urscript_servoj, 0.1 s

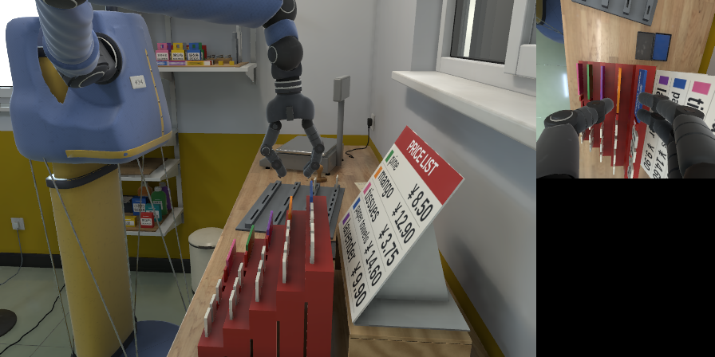R joints 123 54 -123 104 -76 14 127, 762 -422 291, 9 2 -100, 98 17 9, 39, tips 0 -31 177, 15 30 178, -15 30 178. Torso joints 832. Base. Camera 951 -1421 586, -23 92 -30, 97 24 -1
servoj([2.1496, 0.9440, -2.1413, 1.8222, -1.3333, 0.2368, 2.2208])
rq_move(190)
set_thumb([0.000, -0.031, 0.177])
set_index([0.015, 0.030, 0.178])
set_middle([-0.015, 0.030, 0.178])
set_torso([0.832])
set_base([0.000, 0.000, 0.0000])

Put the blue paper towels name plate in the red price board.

servoj([2.1991, 0.9942, -2.1485, 1.9031, -1.3669, 0.2439, 2.2449])
rq_move(188)
set_thumb([0.000, -0.032, 0.176])
set_middle([-0.015, 0.031, 0.178])
set_base([0.000, 0.000, 0.0003])
